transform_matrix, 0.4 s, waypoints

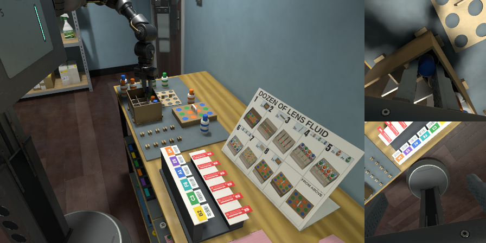R 521 -82 562, 0 0 -100, 0 -100 0, 110. L 321 516 105, 0 0 -100, 95 -31 0, 21. Base. Camera 599 -632 730, -7 81 -58, 100 9 1
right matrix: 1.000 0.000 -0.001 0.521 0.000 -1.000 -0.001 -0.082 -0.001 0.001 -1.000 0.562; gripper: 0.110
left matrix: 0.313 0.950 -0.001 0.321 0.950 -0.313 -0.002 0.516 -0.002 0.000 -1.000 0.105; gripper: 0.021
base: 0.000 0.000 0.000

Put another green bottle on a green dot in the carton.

right matrix: 1.000 0.000 0.000 0.521 0.000 -1.000 -0.001 -0.082 0.000 0.001 -1.000 0.562
left matrix: 0.314 0.949 -0.002 0.321 0.949 -0.314 -0.002 0.517 -0.002 -0.002 -1.000 0.105; gripper: 0.036
